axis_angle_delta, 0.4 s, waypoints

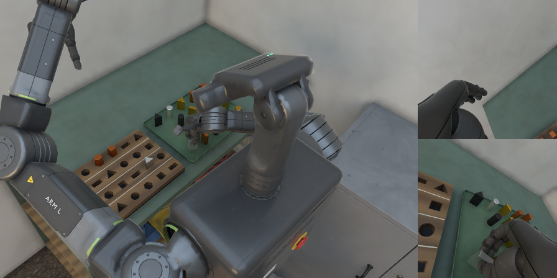R 398 -233 68, 0 0 -100, 94 -35 0, 6, tips 15 36 123, 23 58 125, 6 57 125, -10 40 59, -21 40 53. L 565 49 454, 0 0 -100, -100 0 0, 96, tips 15 12 123, 21 -106 124, 4 -106 125, -13 -107 122, -28 -104 102. Base. Camera -172 323 992, 44 -49 -75, -69 -72 7

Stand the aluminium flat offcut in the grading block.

right position: 0.9 4.7 5.2; rotation: 0.00 0.00 1.00 12.3; gripper: 0.0; thumb: 0.1 1.8 -0.7; index: -0.2 -1.0 -0.4; middle: -0.1 -1.0 -0.5; ring: 0.0 0.2 -0.4; little: 0.0 0.1 -0.2
left position: 0.0 0.0 0.0
base: 0.0 0.0 0.0
